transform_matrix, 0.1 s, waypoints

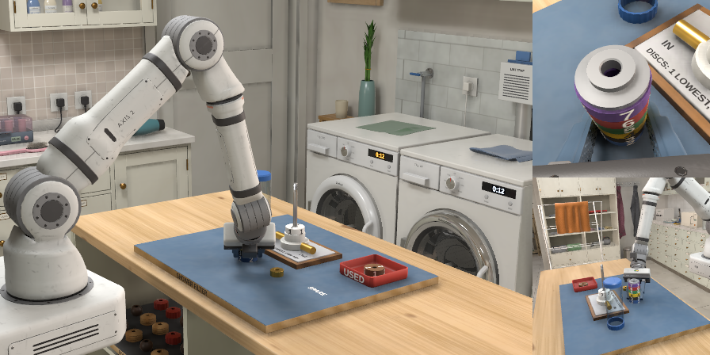R 584 35 40, 49 59 -65, 76 -65 -1, 44. Camera -637 -1317 683, 66 70 -25, 73 -69 1
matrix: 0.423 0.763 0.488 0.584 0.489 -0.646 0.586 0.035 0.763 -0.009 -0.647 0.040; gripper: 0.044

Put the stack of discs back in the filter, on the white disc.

matrix: 0.417 0.760 0.498 0.584 0.485 -0.650 0.585 0.035 0.768 -0.002 -0.640 0.089; gripper: 0.033
